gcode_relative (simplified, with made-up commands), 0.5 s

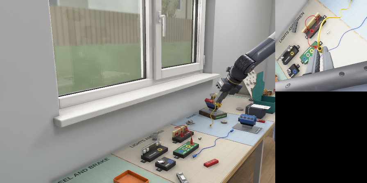R 393 295 1026, 54 -11 -84, -47 -86 -19, 9. Base. Camera -48 1392 1327, 65 -73 -22, -75 -66 -2

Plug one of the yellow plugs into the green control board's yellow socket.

G91 G1 X56.8 Y89.3 Z-71.8 A-13.4 B-3.3 C12.5 S0.5
